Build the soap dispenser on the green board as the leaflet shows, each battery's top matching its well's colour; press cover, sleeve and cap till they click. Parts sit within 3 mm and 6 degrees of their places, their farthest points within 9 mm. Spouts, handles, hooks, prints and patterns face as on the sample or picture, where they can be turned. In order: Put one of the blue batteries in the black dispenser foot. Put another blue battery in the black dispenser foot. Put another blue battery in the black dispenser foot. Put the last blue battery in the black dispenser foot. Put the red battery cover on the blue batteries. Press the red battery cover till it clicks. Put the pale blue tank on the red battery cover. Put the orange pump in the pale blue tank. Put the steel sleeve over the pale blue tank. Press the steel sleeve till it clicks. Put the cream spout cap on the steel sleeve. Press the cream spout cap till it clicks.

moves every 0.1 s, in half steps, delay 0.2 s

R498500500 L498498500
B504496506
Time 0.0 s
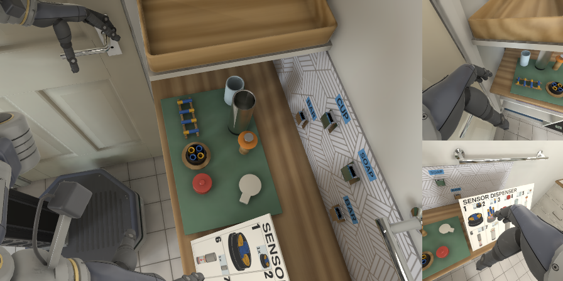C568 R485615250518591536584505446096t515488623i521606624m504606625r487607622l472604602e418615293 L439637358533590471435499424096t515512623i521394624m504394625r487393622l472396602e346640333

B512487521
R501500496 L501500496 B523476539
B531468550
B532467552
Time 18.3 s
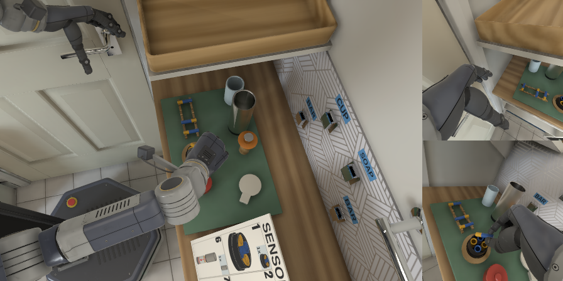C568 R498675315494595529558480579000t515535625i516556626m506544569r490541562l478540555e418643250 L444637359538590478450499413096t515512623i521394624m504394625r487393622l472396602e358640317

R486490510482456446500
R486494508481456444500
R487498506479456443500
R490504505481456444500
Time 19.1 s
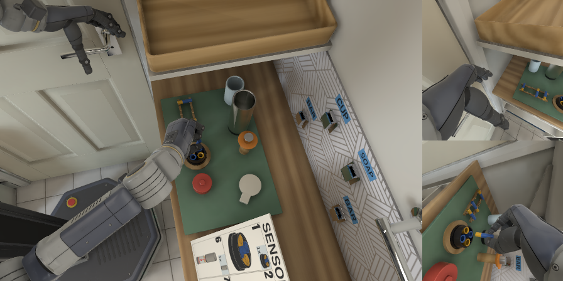C568 R495674318558579519478493597000t515535625i516556626m507544568r490541561l478540555e416645237 L444637359538590478450499413096t515512623i521394624m504394625r487393622l472396602e358640317

R498506499494486483500
hold
R498500499
hold
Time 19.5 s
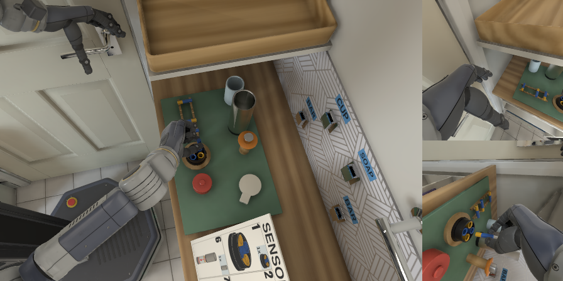C568 R495675319570567524463506593000t515535625i516556626m507544568r490541561l478540555e415645232 L444637359538590478450499413096t515512623i521394624m504394625r487393622l472396602e358640317

R498498499500500500500
R498500499502500501500
R496504499507500503500
R497508497511500504500
R499508497513500505500
R500504500509500504500
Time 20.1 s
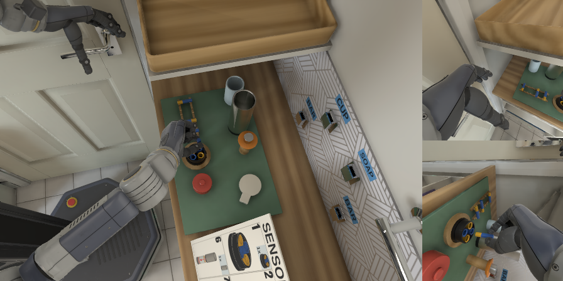C568 R495676319569567525462504593000t515535625i516556626m507544568r490541561l478540555e415645232 L444637359538590478450499413096t515512623i521394624m504394625r487393622l472396602e358640317

hold
hold
hold
R499502497504500501500
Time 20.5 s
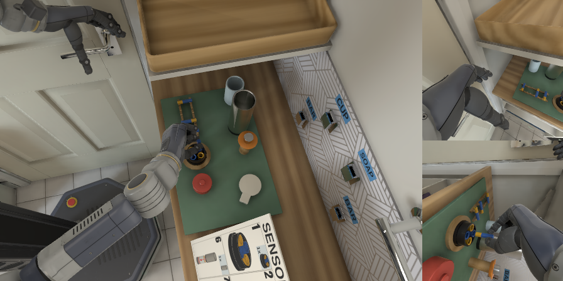C568 R495677319567567530462496593000t515535625i516556626m507544568r490541561l478540555e415645231 L444637359538590478450499413096t515512623i521394624m504394625r487393622l472396602e358640317

R499508497506500502500
R499514497
R499516497
R498518499
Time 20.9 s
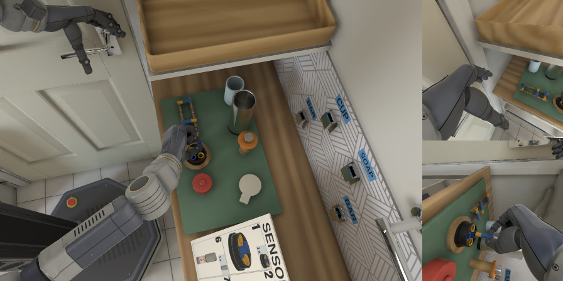C568 R495678319567567532463494593000t515535625i516556626m507544568r490541561l478540555e415645231 L444637359538590478450499413096t515512623i521394624m504394625r487393622l472396602e358640317

R498518499
R498514499
R498508499
hold
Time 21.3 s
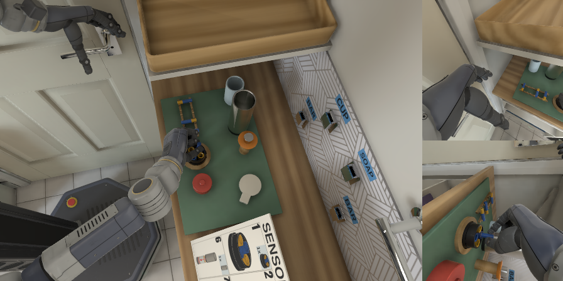C568 R495682319567567532463493593000t515535625i516556626m507544568r490541561l478540555e415645230 L444637359538590478450499413096t515512623i521394624m504394625r487393622l472396602e358640317

hold
hold
Rt501503499i500497499
Rt500501500i500500501
Rt500499500i500502500
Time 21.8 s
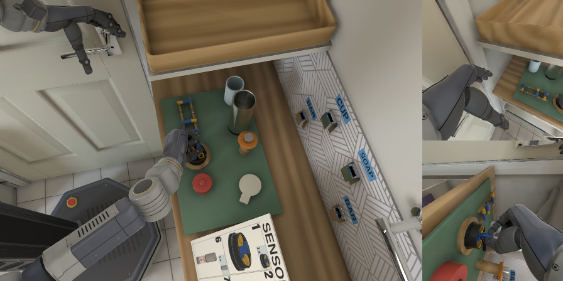C568 R495683319567567532463493593000t515535625i516556626m507544568r490541561l478540555e415645231 L444637359538590478450499413096t515512623i521394624m504394625r487393622l472396602e358640317

Rt500497500i500502499
Rt500496500i500503499
Rt500495500i499507499m500500502r500500501l500500501
Rt500498500i499506500r500500502l500499502
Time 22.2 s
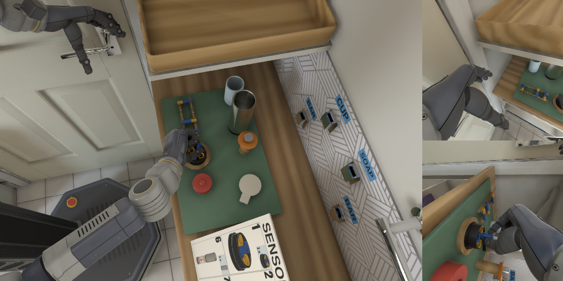C568 R495683319567567532463493592003t515532625i516557627m507544568r490541561l478540555e415645231 L444637359538590478450499413096t515512623i521394624m504394625r487393622l472396602e358640317

Rt500501500i499503500m500500502l501499503
Rm500500502r500500502
Rm500500502r500500502
R498496499m500500502r500500502l500500502
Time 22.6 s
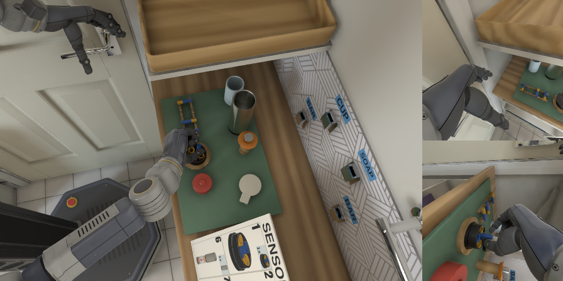C568 R495683319567567532463493592008t515530625i515563626m507544570r490541563l478539558e415645231 L444637359538590478450499413096t515512623i521394624m504394625r487393622l472396602e358640317

R498490499m500500502r500500502
R498478499
R499464497m500500502
R490462505
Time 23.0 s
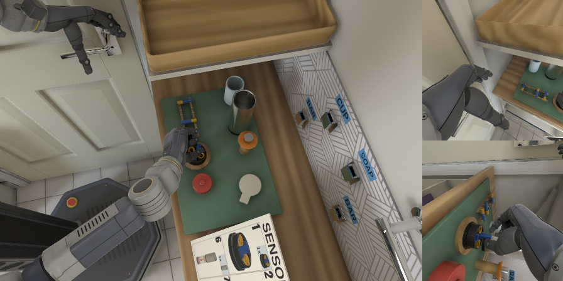C568 R495682319567567532463494592007t515531625i515563626m507544573r490541566l478539560e415645231 L444637359538590478450499413096t515512623i521394624m504394625r487393622l472396602e358640317

R478472517500504500500
R466492534499510504500
R456516548496516505500
R457532550495518507500
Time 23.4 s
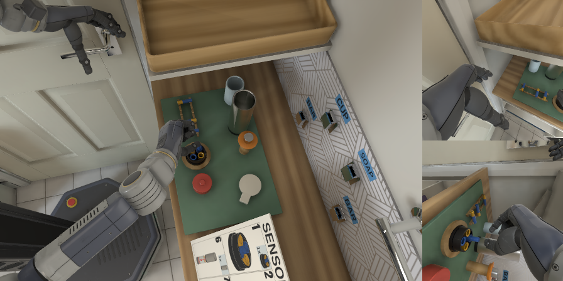C568 R492676322567568530465494593007t515531625i515563626m507544574r490541566l478539560e415645230 L444637359538590478450499413096t515512623i521394624m504394625r487393622l472396602e358640317

R472540539497518507500
R487536523500514506500
R494522511499506504500
R497508503499502502500
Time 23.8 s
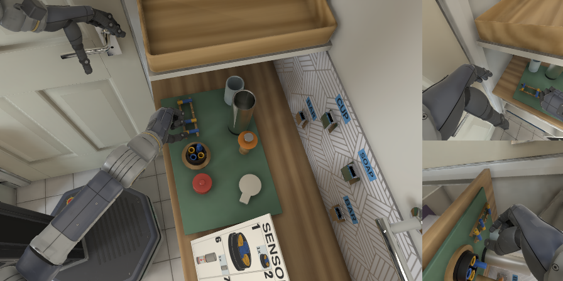C568 R486682331567572520476495597007t515531625i515563626m507544574r490541566l478539560e416645232 L444637359538590478450499413096t515512623i521394624m504394625r487393622l472396602e358640317

hold
hold
hold
R503504499
R504510500
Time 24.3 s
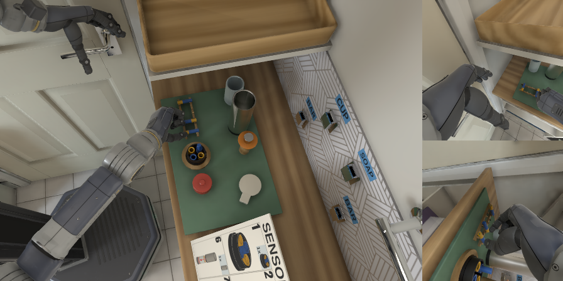C568 R485685332566573518479495598007t515531625i515563626m507544574r490541566l478539560e416645234 L444637359538590478450499413096t515512623i521394624m504394625r487393622l472396602e358640317

R508516501
R511520500
R511518500
R506516500
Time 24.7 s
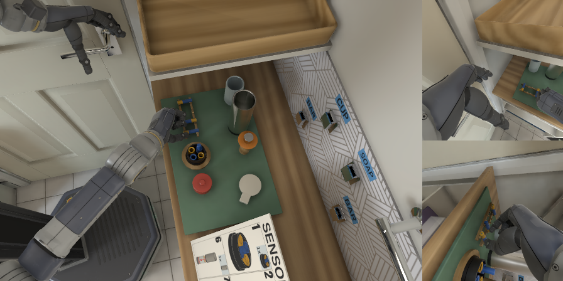C568 R486687332566573518479495598007t515531625i515563626m507544574r490541566l478539560e416645235 L444637359538590478450499413096t515512623i521394624m504394625r487393622l472396602e358640317

R504510500
R503504499e495500509
hold
hold
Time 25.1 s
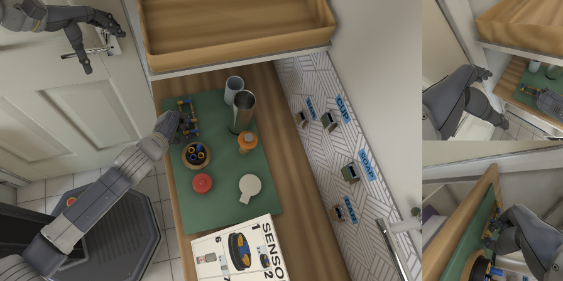C568 R488691333566573518479495598007t515531625i515563626m507544574r490541566l478539560e416645237 L444637359538590478450499413096t515512623i521394624m504394625r487393622l472396602e358640317

R499500497
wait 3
Rt500507500i501493500
hold
Rt500507499i501492499
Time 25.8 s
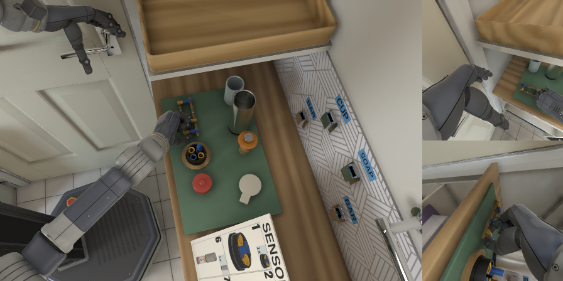C568 R489692333566573518479495598007t515531625i515563626m507544574r490541566l478539560e416645238 L444637359538590478450499413096t515512623i521394624m504394625r487393622l472396602e358640317

Rt501503499i501494499
Rt501507498i501493498m500500499r500500499l501500499
Rm500500497r500500497l501500497
R498496499
